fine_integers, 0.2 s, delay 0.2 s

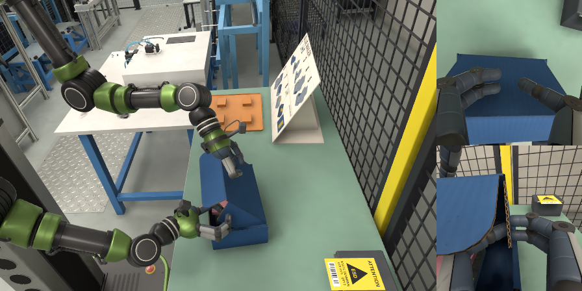R 567 -128 126, 100 7 -5, 8 -100 3, 0, tips 0 -7 128, 12 7 129, -12 8 129. L 602 -17 181, 45 -6 -89, 2 -100 7, 22, tips 0 20 129, 12 -19 131, -12 -19 131. Base. Camera 581 -629 788, -4 77 -64, 99 -3 -10
56727,-12796,12628,-22530,-1201,-21436,0,0,-704,12770,1152,749,12932,-1152,756,12873,60217,-1734,18126,29929,513,7111,2219,0,2014,12939,1151,-1908,13067,-1151,-1920,13069,0,0,0

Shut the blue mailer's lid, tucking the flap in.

56733,-12789,12583,-22520,-1292,-21454,0,0,599,11863,1151,-1152,11431,-1152,252,12666,59572,-2148,17141,29992,550,6657,2261,0,2036,12948,1151,-1897,13074,-1151,-1963,13108,11,14,1
